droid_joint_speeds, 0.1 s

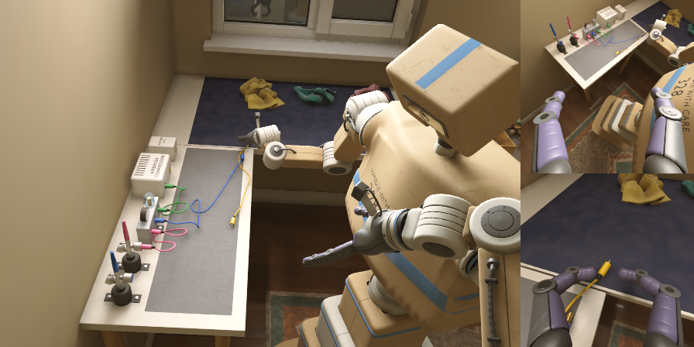R joints -10 27 20 96 69 -64 98, 198 -741 33, -2 -82 -58, -100 2 -1, 29, tips 0 -23 130, 0 22 131. L joints 109 41 -41 141 -78 26 -114, 268 87 388, 24 -66 -71, -85 -50 18, 126, tips 0 75 146, 0 -74 147. Torso joints 483. Base. Camera 566 548 945, -24 -74 -63, -96 26 6

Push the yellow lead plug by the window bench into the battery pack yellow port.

[0.12, -0.13, 0.24, -0.32, -0.64, 0.26, 0.35, 0.77, 0.000, 0.000, 0.000, 0.000, 0.000, 0.000, 0.00, 0.00, 0.00, 0.00, 0.00, 0.00, 0.00, 0.00, 0.000, 0.000, 0.000, 0.000, 0.000, 0.000, 0.000, 0.000, 0.000, 0.00]
